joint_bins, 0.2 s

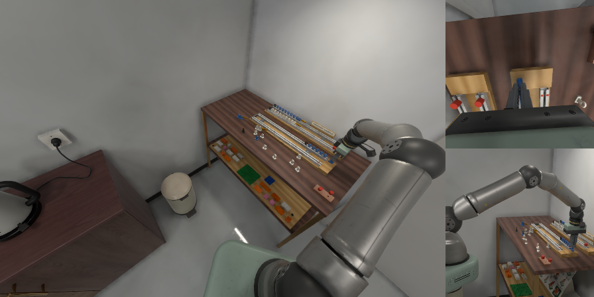R joints 34 58 20 66 -16 58 -68, 654 -257 880, 3 5 -100, -80 60 0, 4. Torso joints 536. Base. Camera 7 171 1545, 63 18 -75, 27 -96 0

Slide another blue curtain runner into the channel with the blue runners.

125 130 128 126 128 128 130 0 128 128 128 128
